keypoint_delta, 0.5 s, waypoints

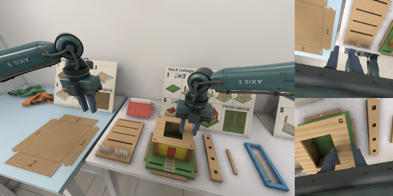R 155 351 326, 0 100 0, 97 0 -23, 36. L -207 263 349, 0 100 0, 97 0 -23, 24. Base. Camera 462, 0 53 85, 100 0 0

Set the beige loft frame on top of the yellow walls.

R500500500481500504519500496 L501500500499500500499500501 B500500500
